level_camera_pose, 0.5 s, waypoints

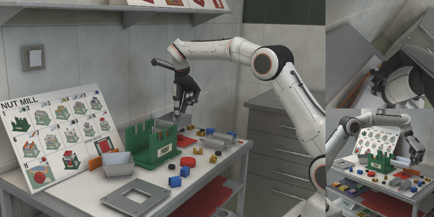R 77 409 1398, -11 98 -15, 41 19 89, 0, tips 23 57 177, 34 76 178, 11 74 177, -14 61 79, -31 59 72. Base. Camera 530, 0 27 96, 100 -2 0
R519602600489598485541519589000t500500500i500500500m500500500r500500500l500500500 B500500500

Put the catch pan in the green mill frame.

R517602595494598483538518591000t501540481i496485494m497483490l501500500
